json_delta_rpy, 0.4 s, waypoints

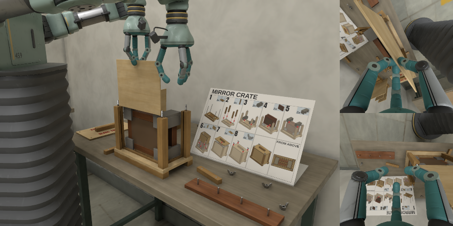R 596 -93 1160, 0 0 -100, -34 94 0, 41, tips 0 -28 146, 25 14 146, -25 14 147. L 455 79 1197, -2 -3 -100, -64 -76 4, 1, tips 0 11 147, 6 -4 146, -5 -4 146. Base. Camera 603 -849 1261, -4 96 -26, 100 4 -1

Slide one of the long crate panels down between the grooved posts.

{"right": {"position": {"x": -0.2, "y": 0.2, "z": 0.1}, "thumb": {"thumb_x": 0.0, "thumb_y": -0.1, "thumb_z": 0.0}, "index": {"index_x": 0.0, "index_y": 0.1, "index_z": -0.1}, "middle": {"middle_x": -0.3, "middle_y": 0.2, "middle_z": 0.1}}, "left": {"position": {"x": -0.6, "y": 0.7, "z": -11.6}, "thumb": {"thumb_x": 0.0, "thumb_y": -11.4, "thumb_z": -5.6}, "index": {"index_x": -13.1, "index_y": 7.9, "index_z": -9.0}, "middle": {"middle_x": 12.1, "middle_y": 7.9, "middle_z": -7.9}}}
